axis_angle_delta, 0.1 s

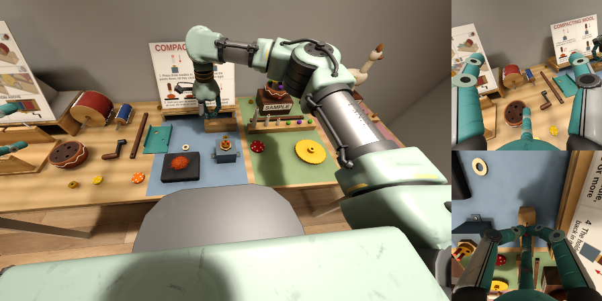R 561 22 90, 0 0 -100, 86 -51 0, 2, tips 0 -10 145, 7 4 145, -8 4 145. L 384 480 271, 95 -24 -20, -16 -92 35, 142, tips 0 82 147, 71 -41 147, -71 -41 147. Base. Head -5 55. Camera 97 -4 498, 57 -5 -82, -9 -100 0

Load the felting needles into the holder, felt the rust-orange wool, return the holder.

right position: 0.0 0.0 3.2; gripper: 0.0; thumb: 0.0 0.8 -0.5; index: -1.1 -0.6 -0.7; middle: 1.1 -0.6 -0.7
left position: 0.0 0.0 0.0; rotation: 0.98 0.20 -0.04 0.1
base: 0.0 0.0 0.0
